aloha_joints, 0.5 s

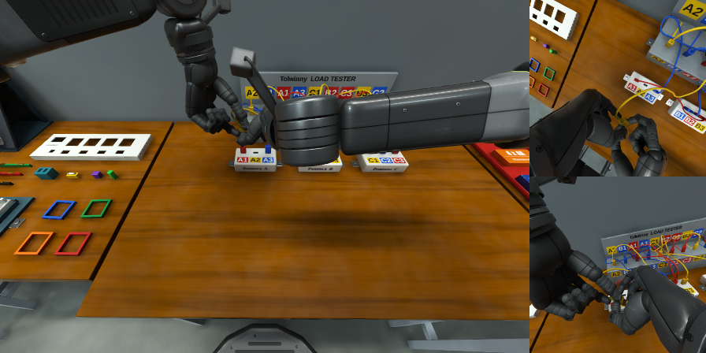R joints 125 26 -99 118 50 -70 145, 542 42 163, 30 64 -71, 91 -42 1, 5, tips 18 32 107, 19 60 107, 7 45 63, -10 43 56, -22 42 51. L joints 131 25 -102 79 121 -92 120, 538 53 184, -28 -65 -71, -27 -65 71, 9, tips 15 -30 125, 15 -63 126, 6 -44 74, -10 -40 66, -21 -39 59. Torso joints 139. Base. Head 0 36. Camera 199 0 427, 65 0 -76, 0 -100 0
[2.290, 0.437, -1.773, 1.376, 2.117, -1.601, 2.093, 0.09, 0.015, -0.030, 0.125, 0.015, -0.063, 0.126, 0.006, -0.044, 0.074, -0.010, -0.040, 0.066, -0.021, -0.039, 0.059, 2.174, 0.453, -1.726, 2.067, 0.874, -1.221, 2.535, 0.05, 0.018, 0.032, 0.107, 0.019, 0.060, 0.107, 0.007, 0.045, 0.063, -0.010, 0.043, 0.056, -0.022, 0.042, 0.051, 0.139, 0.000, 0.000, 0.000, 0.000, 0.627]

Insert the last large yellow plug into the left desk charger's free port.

[2.280, 0.417, -1.772, 1.351, 2.112, -1.597, 2.087, 0.02, 0.015, -0.036, 0.125, 0.015, -0.058, 0.126, 0.006, -0.044, 0.075, -0.010, -0.040, 0.066, -0.021, -0.039, 0.059, 2.176, 0.453, -1.725, 2.069, 0.876, -1.223, 2.535, 0.00, 0.017, 0.037, 0.105, 0.020, 0.052, 0.103, 0.007, 0.045, 0.063, -0.011, 0.043, 0.056, -0.021, 0.042, 0.051, 0.139, 0.000, 0.000, 0.000, -0.003, 0.627]
